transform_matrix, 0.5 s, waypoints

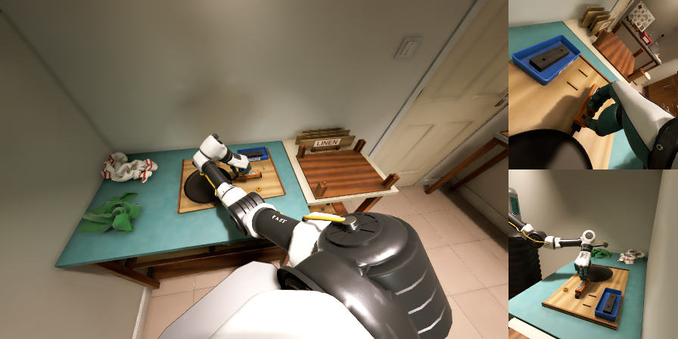R 531 -343 872, -1 1 -100, -37 -93 0, 17, tips 14 31 124, 24 64 125, 6 62 124, -10 43 56, -22 41 51. Base. Head -38 47. Camera 62 -52 1493, 53 -42 -74, -62 -79 1
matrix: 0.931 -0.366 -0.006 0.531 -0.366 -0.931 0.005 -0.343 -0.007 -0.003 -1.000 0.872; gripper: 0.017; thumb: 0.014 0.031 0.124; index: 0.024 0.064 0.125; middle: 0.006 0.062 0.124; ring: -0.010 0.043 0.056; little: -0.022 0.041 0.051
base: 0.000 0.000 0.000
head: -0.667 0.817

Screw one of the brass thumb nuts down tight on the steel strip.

matrix: 0.900 -0.437 -0.002 0.531 -0.437 -0.900 0.002 -0.344 -0.002 -0.001 -1.000 0.874; gripper: 0.027; thumb: 0.014 0.026 0.124; index: 0.024 0.070 0.125; middle: 0.006 0.067 0.124; ring: -0.011 0.042 0.056; little: -0.021 0.041 0.051
head: -0.665 0.816
